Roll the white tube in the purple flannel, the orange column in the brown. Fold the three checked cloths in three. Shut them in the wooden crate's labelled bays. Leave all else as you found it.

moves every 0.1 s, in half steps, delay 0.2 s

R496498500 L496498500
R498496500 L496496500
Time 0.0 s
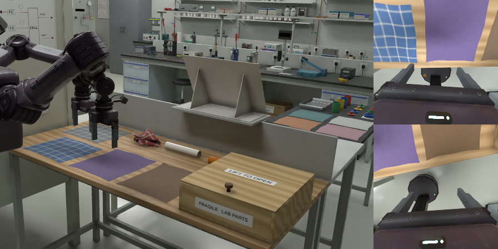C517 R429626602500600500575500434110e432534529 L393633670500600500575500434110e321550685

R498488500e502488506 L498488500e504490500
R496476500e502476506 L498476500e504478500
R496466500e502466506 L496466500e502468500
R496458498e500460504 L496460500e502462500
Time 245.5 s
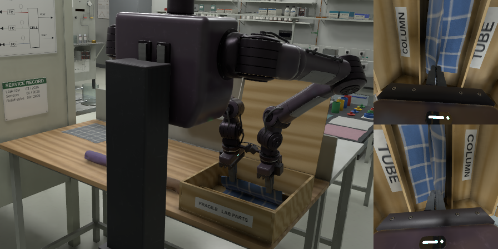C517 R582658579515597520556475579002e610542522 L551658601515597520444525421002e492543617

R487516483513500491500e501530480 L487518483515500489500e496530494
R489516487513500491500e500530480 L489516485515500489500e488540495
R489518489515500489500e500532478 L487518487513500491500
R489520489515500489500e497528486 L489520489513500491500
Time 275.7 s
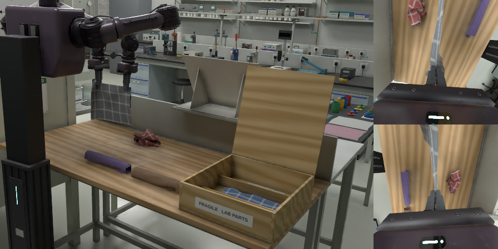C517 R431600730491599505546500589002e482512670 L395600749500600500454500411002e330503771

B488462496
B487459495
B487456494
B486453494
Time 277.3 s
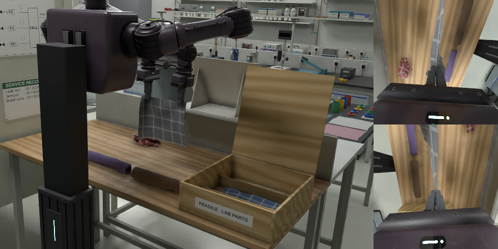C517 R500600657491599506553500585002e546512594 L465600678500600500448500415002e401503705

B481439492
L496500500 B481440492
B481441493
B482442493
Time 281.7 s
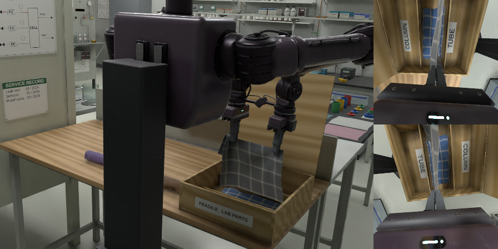C517 R581617569492599506562500579002e615520502 L548617595500600500438500422002e486513619

R491526489 L489524489
R487518485 L487520485
R485516483 L485516483
R485516483 L485516485
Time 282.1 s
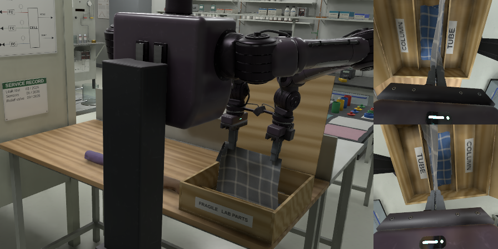C517 R579624567492599506562500579002e615523503 L547624593500600500438500421002e488516619

R491518489 L489518489
R496518498 L496520498
R504520506 L502520506
R507520513 L505520510
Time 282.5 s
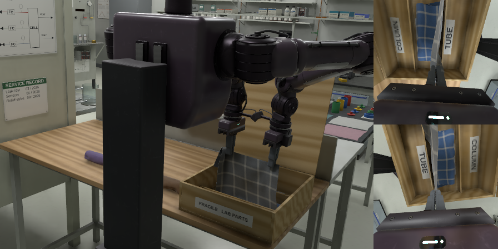C517 R577628565492599506562500579002e615525503 L545628590500600500438500421002e489519619

R509520517500498500500 L507520515500498500500
R509520517 L507520517
R509520517502498500500 L507520515500498500500
R509520517 L509520515500498498500
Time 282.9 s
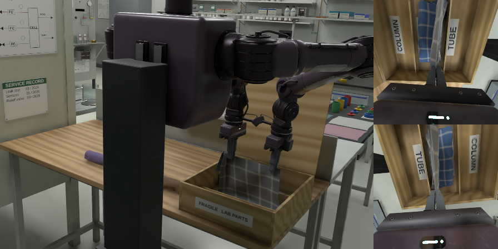C517 R580633568492599506561500579002e614527505 L547633593500600500439500421002e490522619

R511520517 L509520515
R511520517500498500500e492506523 L507520515500498500500
R509520517 L507520515
R511518517500498498500 L509520517e515510491
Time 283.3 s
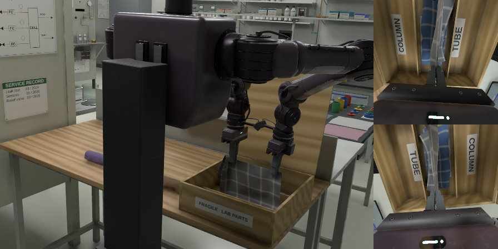C517 R582638572491599506560500580002e614530508 L549638597500600500440500420002e491526618

R511518515 L509520515500498498500
R511518517500498500500 L509518515
R509520517 L507518515500498500500
R509520517 L507520517
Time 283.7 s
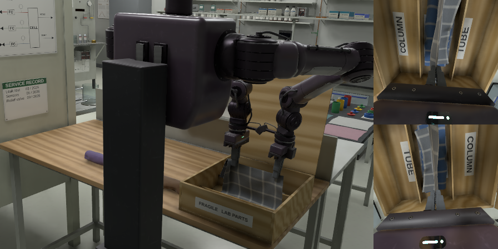C517 R586642576492599506559500581002e612532512 L552643600500600500441500419002e494528617

R511518517 L507520515502498500500
R511520517500498498500 L509520517
R509520515 L509520517
R509518517 L509520517
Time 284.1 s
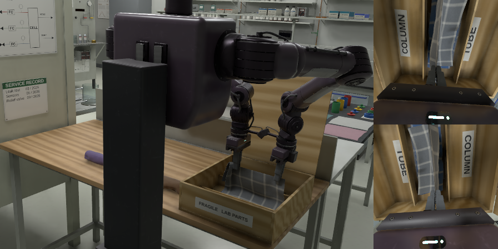C517 R588647580491599506558500581002e611535516 L554647604500600500442500419002e496532616

R509516515 L509516515
R507514513 L505514512
R503510508 L503510508
R500504504 L500504504
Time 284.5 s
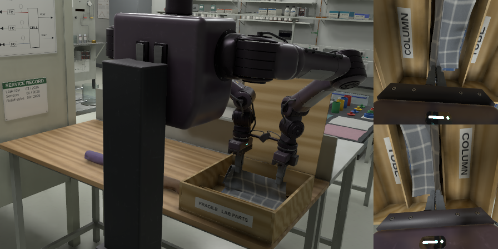C517 R591652583492599506558500582002e609537520 L557652607500600500442500419002e498536614

L498500502
hold
R498500498
hold
